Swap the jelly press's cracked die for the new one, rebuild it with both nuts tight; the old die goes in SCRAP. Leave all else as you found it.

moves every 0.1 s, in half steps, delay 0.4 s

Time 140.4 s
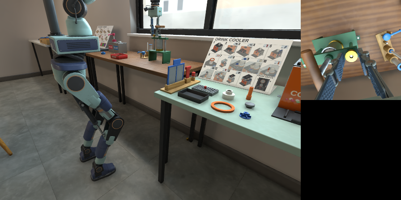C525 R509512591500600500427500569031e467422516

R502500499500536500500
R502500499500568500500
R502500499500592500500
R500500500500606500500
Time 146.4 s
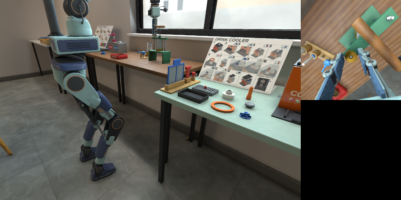C525 R509513591500600500532500405038e448413534

R499500498500390500500e523508476
R500500500500388500500
R502500499500388500500
R500500500500390500500
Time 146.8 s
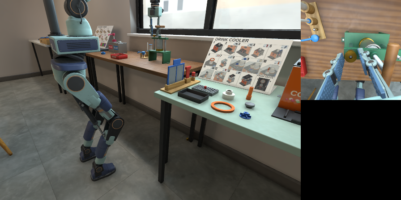C525 R509513591500600500592500461038e452414530

R500500500500390500500
R500500500499390498500
R500500500499388498500
R500500500500390500500
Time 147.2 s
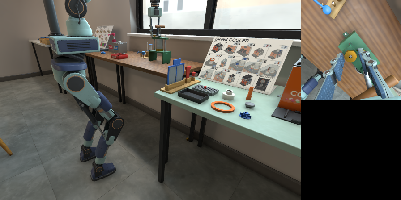C525 R509513591500600500591500542038e457415525

R500502500500390500500
R502502499500390500500
R499500498500396500500
R499500498500406500500
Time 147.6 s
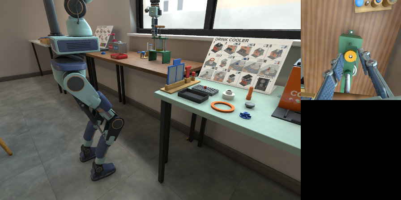C525 R509513591500600500530500595038e461417522

R500500500500434500500
R500500500500470500500
hold
R500500500
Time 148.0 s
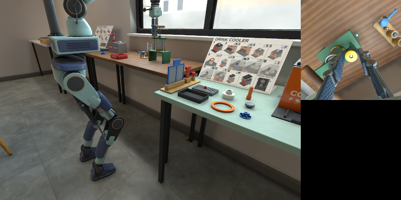C525 R509513591500600500451500587038e465420518

R500500500500502500462
hold
hold
hold
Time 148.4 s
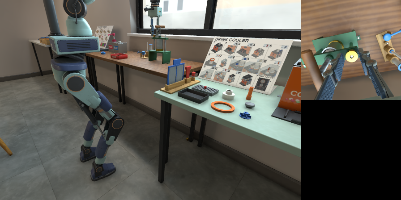C525 R509513591500600500427500568038e466421517

hold
hold
R501500497500518500500
R502500499500552500500e495496504
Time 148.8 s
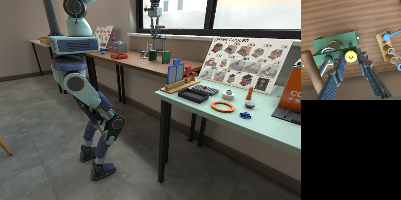C525 R509513591500600500427500569028e466421517

R502500499500582500500
R502500499500600500500
R502500499500608500500
R502500499500610500500
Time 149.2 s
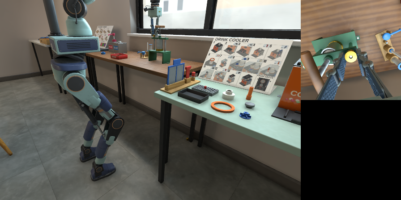C525 R509513591500600500431500572028e466421517

R502500499500612500500
R502500499500612500500
R502500499500612500500
R502500499500610500500
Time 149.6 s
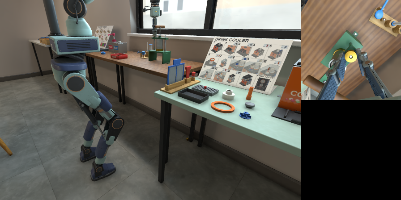C525 R509513591500600500493500600028e463419520

R502500499500612500500
R502500499500612500500
R502500499501612502500
R502500499501612502500
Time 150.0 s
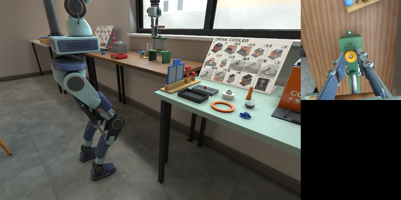C525 R509513591500600500569500572028e458416524

R502500499501610502500
R502500499501612502500
R500500500501612502500
R500500500500610500500
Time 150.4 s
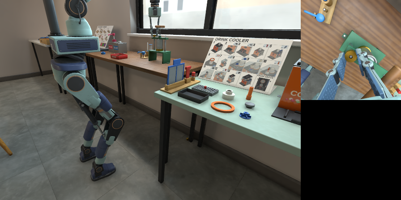C525 R509513591500600500600500496028e454414528

R500500500500612500500
R500500500501612502500
R500500500501612502500
R500500500500612500500e488500515
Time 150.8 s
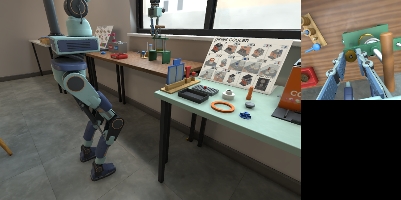C525 R509513591500600500565500424028e450413532

R500500500500612500500
R500500500500612500500
R501500502500610500500
R501500502500610500500
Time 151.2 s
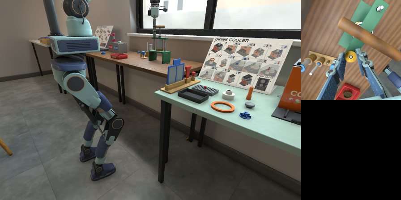C525 R509513591500600500487500401028e446413537

R501500502501610502500
R501500502501610502500
R501500502501612502500
R501500502500612500500
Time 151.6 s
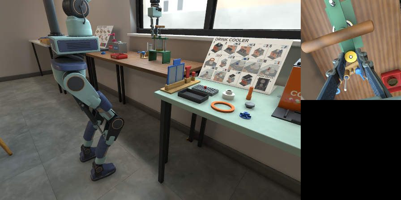C525 R509513591500600500418500443028e443413540

R501502502500606500500
R501502502501594502500
R501502502501566502500
R501500502500532500500
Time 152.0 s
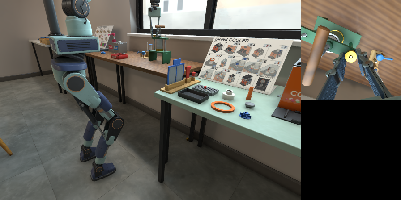C525 R509513591500600500403500523028e440414545

hold
hold
R501500502500498500510
hold
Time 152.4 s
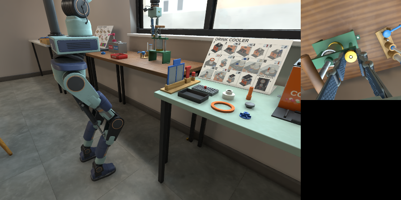C525 R509513591500600500438500578027e437416548

hold
R499502498500500500500
R499502498500494500500
R500500500500464500500
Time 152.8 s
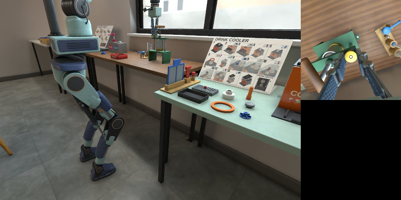C525 R509513591500600500441500581028e437416549

R500500500500430500500
R500500500500406500500
R500500500500394500500
R500498500500388500500
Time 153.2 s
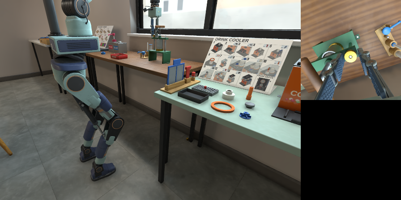C525 R509513591500600500439500579038e437416549

R500498500499388498500
R500500500501390497500
R500500500500390500500
R501500497500388500500
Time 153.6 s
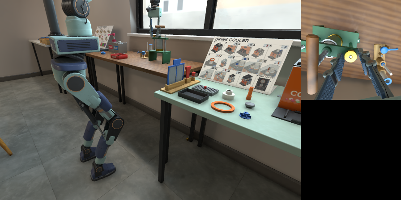C525 R509513591500600500404500527038e440415545

R500500500500390500500
R500500500500390500500
R500500500500390500500
R500500500500390500500
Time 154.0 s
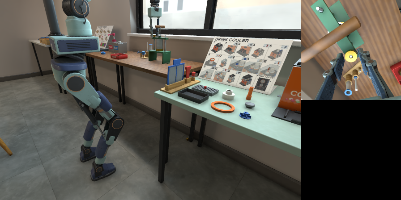C525 R509513591500600500416500446038e443414541

R500500500499390498500
R500500500499390498500
R499500498500388500500
R499500498500388500500
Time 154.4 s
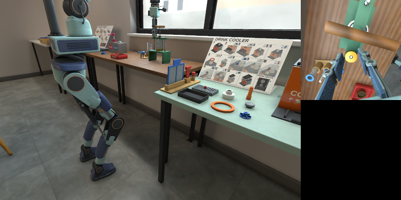C525 R509513591500600500483500401038e446413536

R500500500500388500500
R500500500500388500500e524508478
R500500500499390498500
R502500499499392498500
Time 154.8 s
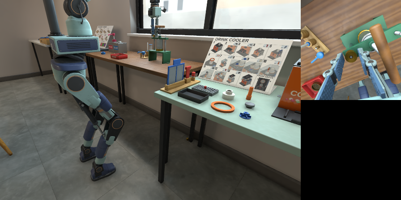C525 R509513591500600500561500421038e450413532

R500500500500388500500
R502502499500388500500
R500500500499390498500
R498500501499390498500
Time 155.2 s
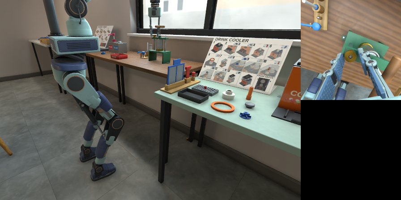C525 R509513591500600500600500492038e454414528

R500500500500390500500
R501502497500390500500
R501500497499388498500
R500500500499388498500e525516480
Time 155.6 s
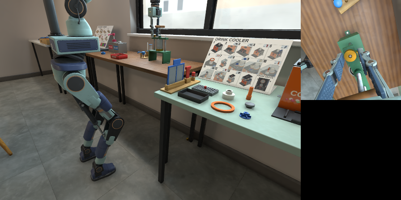C525 R509513591500600500573500569038e458416524

R500500500500392500500
R500500500500398500500
R500500500500414500500
R500500500500448500500
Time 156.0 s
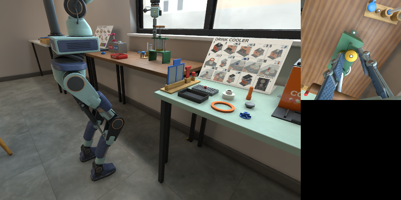C525 R509513590500600500497500600038e462418520

hold
hold
R500500500500500500462
hold
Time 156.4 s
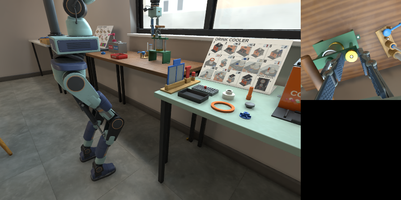C525 R509513591500600500431500572038e467421516

hold
hold
hold
hold
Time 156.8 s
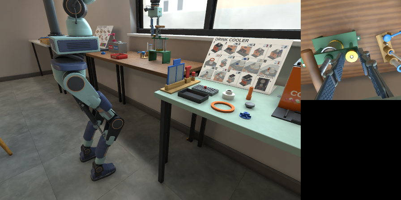C525 R509513591500600500425500566037e467422516

R501500497499508498500
R501500497500540500500
R501500497498574501500
R502500499498596501500
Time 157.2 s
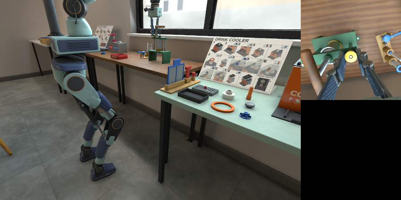C525 R509513591500600500425499566028e467422516

R501500497500608500500
R501500497500612500500
R502500499500612500500
R502500499500610500500
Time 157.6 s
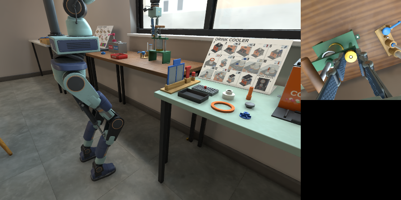C525 R509513591500600500446500584027e465421517

R502500499500610500500
R502500499500612500500
R502500499500612500500
R502500499500612500500
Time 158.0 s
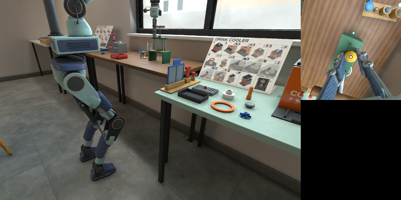C525 R509513591500600500525500597027e461417521

R502500499500612500500
R502500499501610502500
R502500499501610502500e488498515
R502500499501612502500
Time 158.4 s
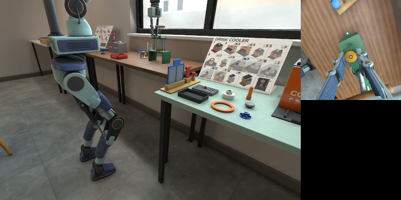C525 R509513591500600500588500547027e457415525

R502500499499610503500
R502500499499610503500
R502500499500610500500
R502500499500612500500
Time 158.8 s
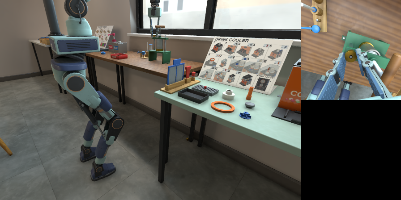C525 R509513591500600500594500465027e453414529

R502500499500610500500
R500500500500612500500
R500500500500612500500
R500500500500610500500
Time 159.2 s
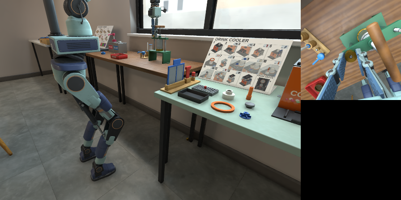C525 R509513591500600500538500407027e449413534

R500500500500610500500
R500500500500610500500
R500500500500612500500
R500500500500612500500
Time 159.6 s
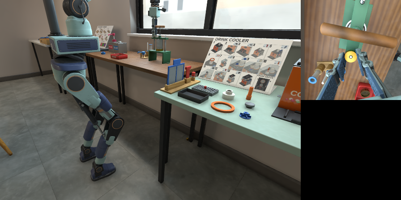C525 R509513591500600500457500410027e445413538

R500500500500610500500
R500500500501610502500
R500500500501610502500
R501500502498604501500
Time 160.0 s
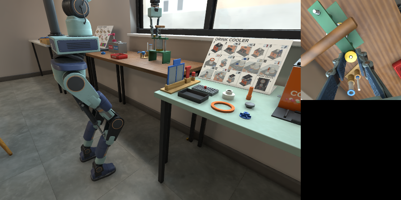C525 R509513591500600500404500471027e442414542

R501500502498592501500
R500500500500558500500
hold
hold
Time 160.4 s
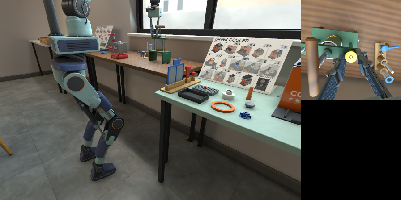C525 R509513590500600501413499550028e438415546

hold
R498500501500500500513
hold
hold
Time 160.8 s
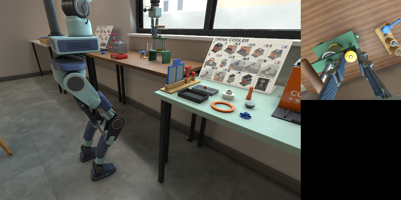C525 R509513591500600500443500582027e436416549

hold
hold
hold
R500486500
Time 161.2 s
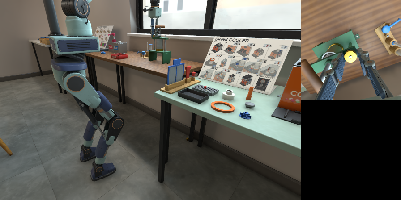C525 R509513591500600500443500582039e436416549

R499464498
R489442493e478482493
R468432484e459468487
R440438471e441450473
R416454452e421438459
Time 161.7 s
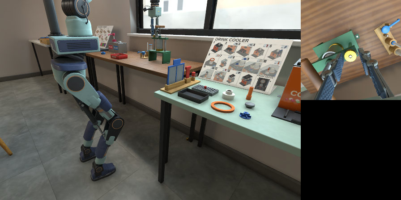C525 R509511591500600500443500582040e436416549

R415470431498496501500e424438443
R433484410498488501500e443442427
R464494390498474501500
R489500378498454501500
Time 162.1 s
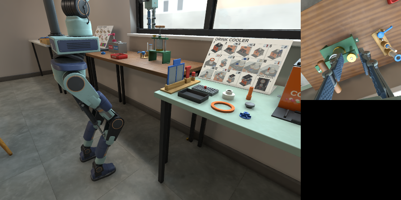C525 R500498586500600501443500582040e427408545

R512504376498440501500
R523508377498434501500
R528508373498430501500
R528508374497432499500
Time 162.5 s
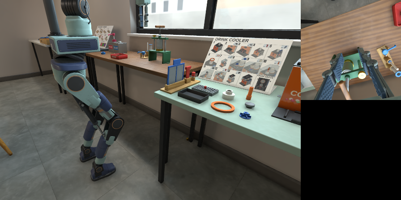C525 R488495565501600501432500573040e414395529

R529508376497432499500
R528506379497432499500
R526508375497430499500
R524510374497430499500
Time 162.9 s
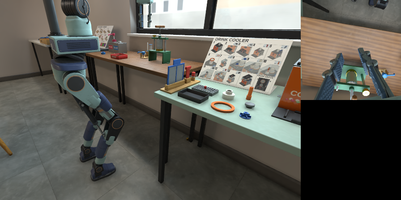C525 R492497538500600501405500531040e415391515

R518514374497430499500
R512516376497430499500
R505520375497430499500
R497524375497432499500
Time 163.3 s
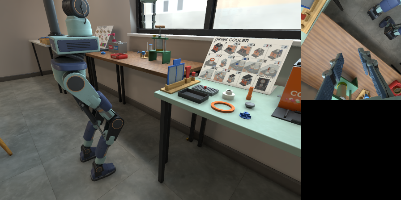C525 R498498511500600501402500481040e418390508

R492526375495430498500
R490528376493430494500
R487528377491430488500
R487528377491432480500
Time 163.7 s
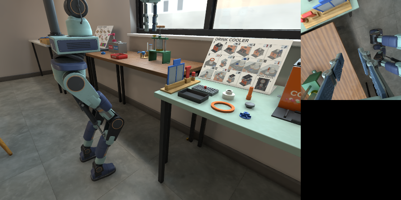C525 R500502484500600501424501435040e424391504

R484530387491434476500
R483532402493442475500
R482532415495448474500
R478534423499452475500
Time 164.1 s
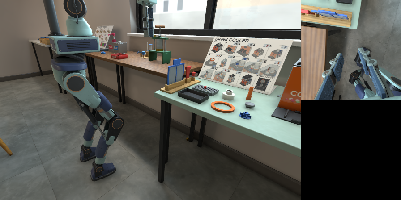C525 R497509457506600499466501406040e428392497

R474540429502452476500
R470546430502452478500
R461556429505446479500
R451568426509438478500
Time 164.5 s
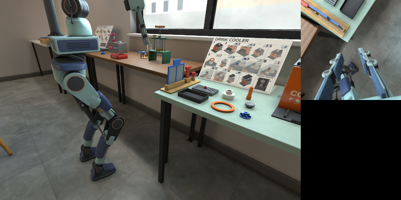C525 R493516437525597503508501400040e429392487

R452566433508448480500
R460552449505464485500
R475530473502480493500
hold
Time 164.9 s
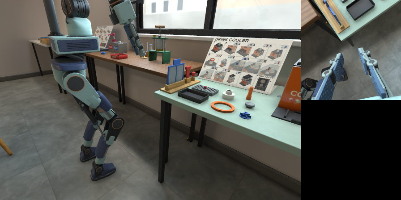C525 R486527422536591520545501411040e434398468

hold
R501500502
R499500498500502500500
R501494491500514500500
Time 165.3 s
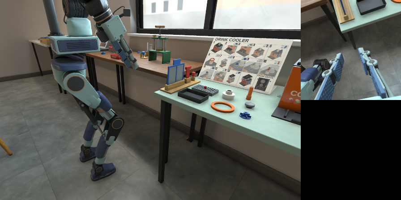C525 R479537413538586533565500424040e438410447

R499486481500532500500
R500476472500560500500
R500470466500586500500
R499466464500598500500
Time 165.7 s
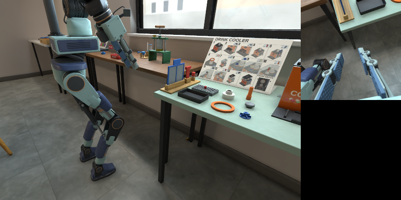C525 R479536412539586532563500423040e438410447

R499464462502602499500
R496464461502600499500
R493462464500598500500
R494466472500582500500
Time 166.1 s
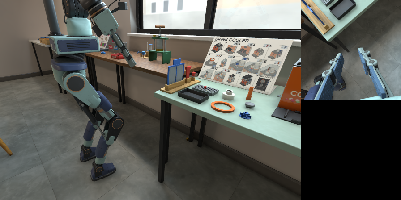C525 R479531406549587509517500402040e433404453

R494474479500566500500
R494482483503554501500
R496482484503552501500e546506556
R496480484500552500500e563514566
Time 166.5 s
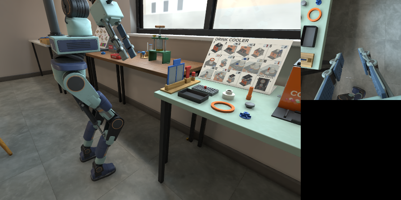C525 R478523398543586473447500415040e428396468

R495480487500554500500e572524574
R493478488500554500500e582536577
R491478486500558500500e596554582
R490474484500570500500
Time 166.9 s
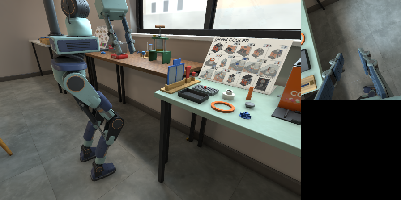C525 R476519394528587459417500444040e432395478

R488470485500580500500
R490470489499570503500
R488474490499554503500
R491484493500532500500
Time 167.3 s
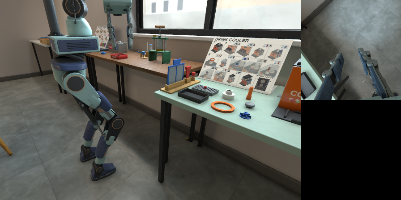C525 R474513391509587451401501483040e449402494

hold
R497500499
hold
hold
